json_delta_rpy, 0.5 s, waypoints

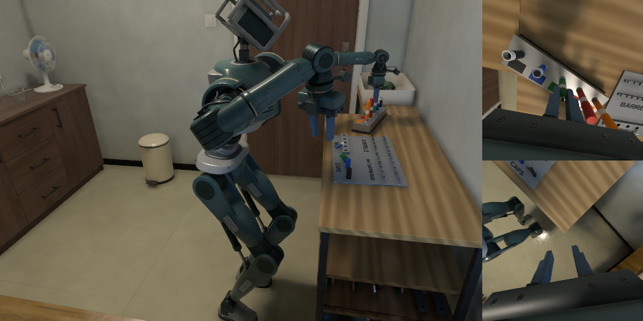R 369 -335 1112, 8 15 -98, 91 -42 1, 36. L 492 593 929, 0 0 -100, 13 -99 0, 12. Base. Camera 488 -1220 1486, -33 83 -45, 93 35 -5

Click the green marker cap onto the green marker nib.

{"right": {"position": {"x": 0.0, "y": 0.1, "z": -0.3}}, "left": {"position": {"x": -0.1, "y": -0.1, "z": -4.2}, "rotation": {"roll": 0.0, "pitch": -0.1, "yaw": 0.0}, "grip": 0.23}}
